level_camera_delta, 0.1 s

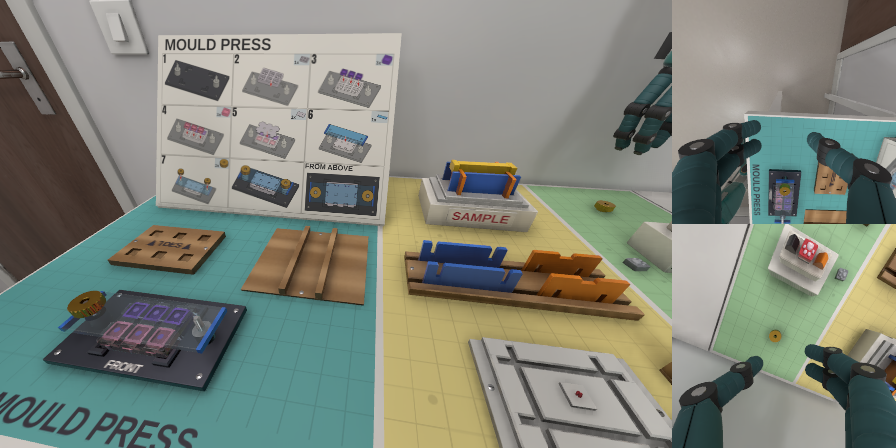R 475 110 389, -1 100 0, -94 -1 -34, 45, tips 0 -32 146, 12 31 146, -12 31 147. L -428 102 174, -1 100 0, 15 0 99, 50, tips 0 34 146, 12 -33 146, -12 -32 146. Base. Head -12 34. Camera 241, 0 57 82, 100 0 0

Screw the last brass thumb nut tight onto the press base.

R513541505501496499501t500500500i500500500m500500500 L500500500500500500501t500500500i500500500m500500500 B500500500
